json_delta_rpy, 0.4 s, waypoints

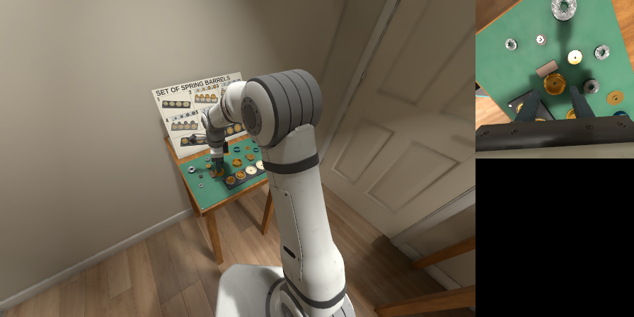R 521 272 52, 0 0 -100, 98 18 0, 48. Base. Camera 6 155 595, 72 5 -70, 6 -100 0

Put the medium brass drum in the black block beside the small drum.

{"arm": {"position": {"x": 0.1, "y": 0.2, "z": -33.3}}, "base": {"forward": 0.1, "left": 0.0, "turn_left": 0.0}}
